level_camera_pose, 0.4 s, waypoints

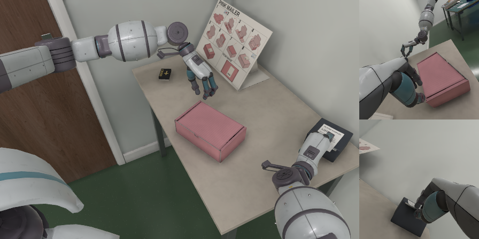R 431 779 584, 56 63 53, 46 -77 44, 3, tips 21 45 153, 30 68 155, 6 69 154. L 37 733 840, 8 99 -7, -74 10 67, 24, tips 21 -36 154, 30 -80 155, 6 -80 154. Base. Camera 864, -5 72 69, 100 7 0
R608695396556563553546423544003t500500500i500500500m500500500 L509683460508599493426510567024t500500500i500500500m500500500 B500500500

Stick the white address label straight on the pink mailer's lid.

R608692396558559556543419540000t501508497i500494498m500497499 L509683460508599493426510567025m500499500 B499500500
